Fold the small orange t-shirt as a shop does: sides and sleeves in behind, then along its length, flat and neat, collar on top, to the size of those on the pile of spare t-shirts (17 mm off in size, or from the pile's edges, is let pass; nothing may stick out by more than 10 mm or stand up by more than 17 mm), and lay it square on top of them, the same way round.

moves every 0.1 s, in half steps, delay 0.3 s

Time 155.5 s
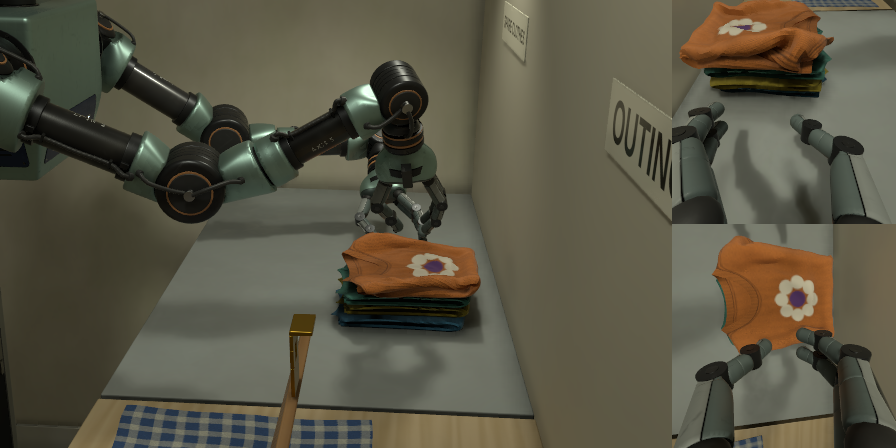C519 R532614572515593535599486495026t500478645i512521647m488521646e450592548 L526644638499557418400507506071t500516646i512427645m488427645e447604675

Lt500499499m500497499
Li500497499
L496496499500502498500t500499499m500498499
L496496499501506496500t500499499i500497499m500498499
L497494497502510492500t500498499
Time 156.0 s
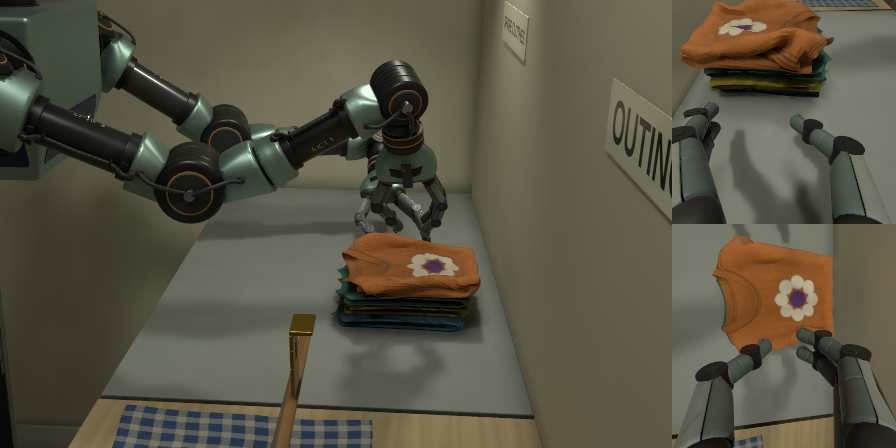C519 R532614572515593535599486495026t500478645i512521647m488521646e450592548 L526644638499557418400507506076t500515645i512423643m488420643e447604675

L497492495503512488500
L497490495503514486500i500498499m500499500
L495490495504516485500
L495492495504516485500m500499500
L495492495504518483500m500498500
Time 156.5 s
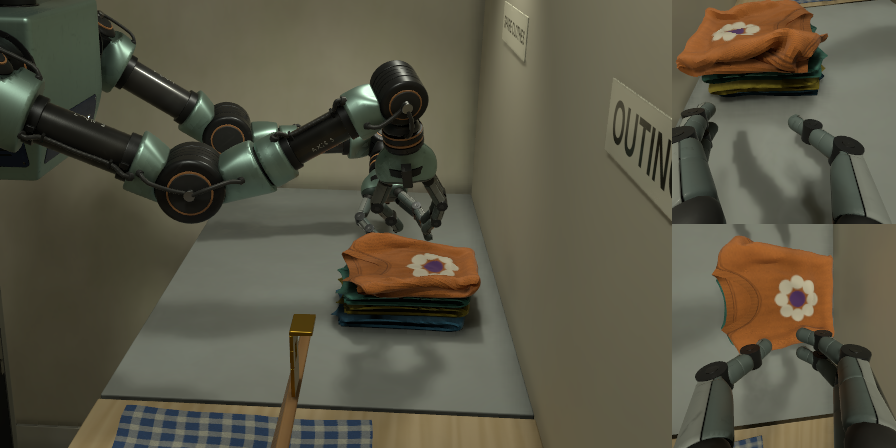C519 R532614572515593535599486495026t500478645i512521647m488521646e450592548 L526643638497559419402513513077t500513644i512420642m488418642e449603674

L496492493506520483500i500499500
L496490493507520481500m500498499
L496490493505520481500i500499500m500496498
L496492493505522479500i500499500
L496492491505522479500i500498500
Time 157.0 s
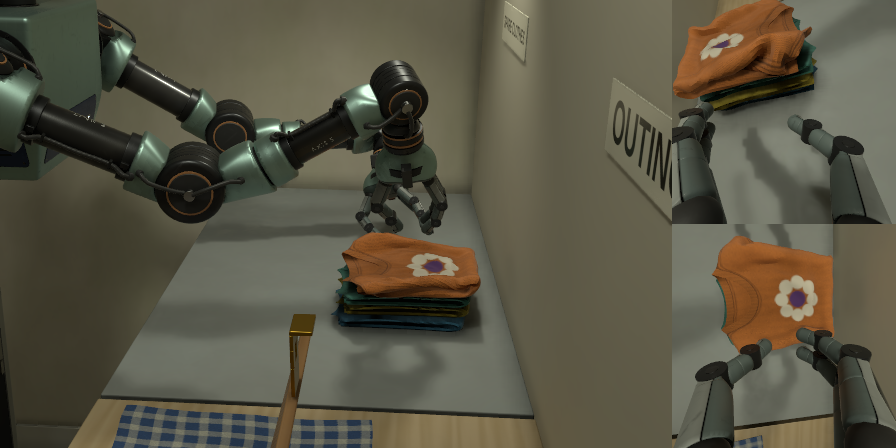C519 R532614572515593535599486495026t500478645i512521647m488521646e450592548 L526642636493563423408526530079t500513644i512418642m488415641e450601672

L494492490507524479500t500499499i500498499m500498498
L494492490507524479500i500497499m500498499
L497492489505524479500i500497498
L495494488506524477500m500499500
L495494488506524477500i500497499
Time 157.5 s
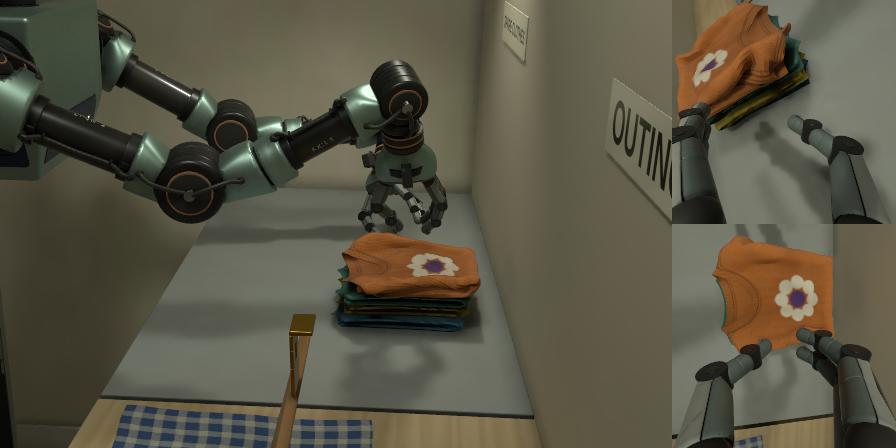C519 R532614572515593535599486495026t500478645i512521647m488521646e450592548 L526641635491568427421539547082t500513643i512416641m488412639e451601670

L493494488506524477500i500499500
L495494488505522479500i500499500
L495496486507522479500i500499500
L495496486507524479500i500499499
L493496486505524479500
